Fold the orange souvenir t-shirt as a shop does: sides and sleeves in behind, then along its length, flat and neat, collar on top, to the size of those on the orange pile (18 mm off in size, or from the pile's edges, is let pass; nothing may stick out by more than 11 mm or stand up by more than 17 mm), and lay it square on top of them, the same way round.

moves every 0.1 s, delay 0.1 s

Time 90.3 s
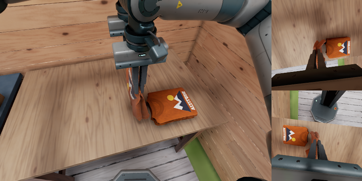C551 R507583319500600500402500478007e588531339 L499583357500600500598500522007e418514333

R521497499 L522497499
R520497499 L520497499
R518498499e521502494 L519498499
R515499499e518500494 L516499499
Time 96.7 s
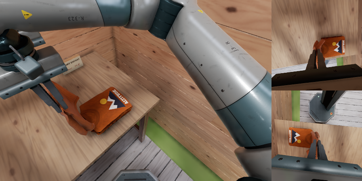C551 R446582301500600500425500434007e523528334 L420582331500600500574500567007e351524283

hold
hold
hold
hold
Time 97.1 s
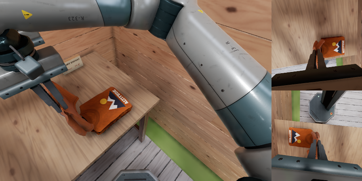C551 R446582301500600500425500434007e523528334 L420582331500600500574500567007e351524283

hold
hold
hold
R500502497e499498499 L500502497
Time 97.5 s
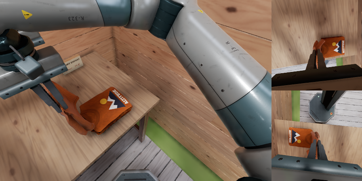C551 R446582301500600500425500434007e523528335 L420582331500600500574500567007e351524283

R499505495e498495498 L499505496
R499507494e499493498 L499508495
R499508494e499493498 L499508495500501500500
R499509494 L500509495
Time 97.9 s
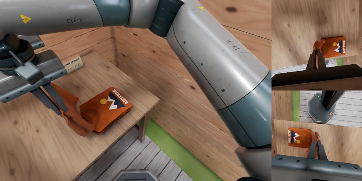C551 R446585300500600500425500434007e523526334 L419585329500600500575500567007e350525282

R500510495 L500510495
R500511495 L500510496
R500511496 L500511496
R500512496 L501511497
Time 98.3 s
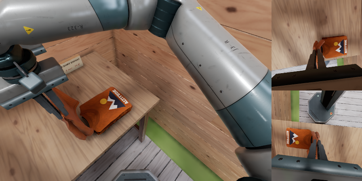C551 R445590298500600500425500434007e522527334 L419590328500600500575500566007e349527281

R501512497 L501512498500501501500
R502514499 L502513499
R503515501499500501500 L503515500499500501500
R505515502498500502500 L505515502498500502500
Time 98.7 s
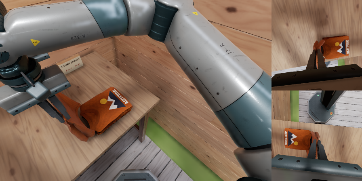C551 R445595298499600499425499434007e522531335 L419595328499600499575501566007e349529282

R506515503498500503500 L506515504
R507514504498501503500 L507514505498500503500
R508512505498501503500 L507511505498500503500
R509508506497500503500 L509508506497500504500
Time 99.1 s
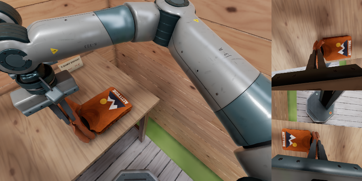C551 R448600300496600496425495434007e527536337 L421600330496600496575506566007e352530288

R511506508497500504500 L511506508497500504500e516493523
R513505510496500504500 L513505510497500505500e518494526
R515504512496500505500 L515504512497500505500e521494528
R516504513495500505500 L516504513496500505500e523497530
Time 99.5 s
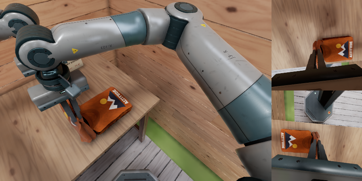C551 R452603304490599492425487435007e536540340 L426603334490599492574513566007e358528297

R517504514495500505500 L516504514496500505500e525497530
R517505513495500505500 L516505513495500505500e527497530
R515506512496500505500 L516506512496501505500
R514507512496500505500 L515506512496501505500
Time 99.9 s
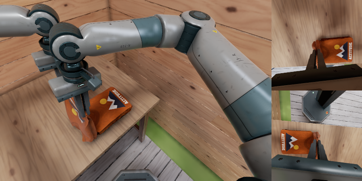C551 R457604309485598486426479436007e547546343 L430605339485598486573521565007e367527307

R514509511496500505500 L514507511496500506500
R514510511495500506500 L513509511496500506500
R514511511495500506500 L514511511496500506500
R514511511495500505500 L514511511496500505500
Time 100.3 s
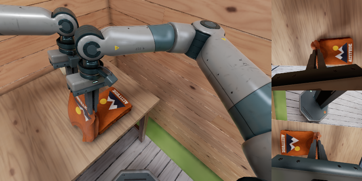C551 R461608313478596480428471437007e558554344 L435608343478596481572529563007e377527316

R514511511496500505500e526529498 L514511511495500505500
R513512510496500505500e526530497 L513512510496500505500
R513512510496500505500e526528496 L513512510496500505500
R513512510496500505500e527521496 L513512510496500505500
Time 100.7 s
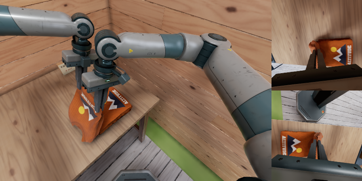C551 R466613317472593475430463439007e568564343 L440613347472593475570537561007e386530324

R513512510496500505500 L512511510496500505500
R513512510496500505500 L512511510496500505500
R512511510496500505500 L512511510497501505500
R512511510496500504500 L512512510497501505500
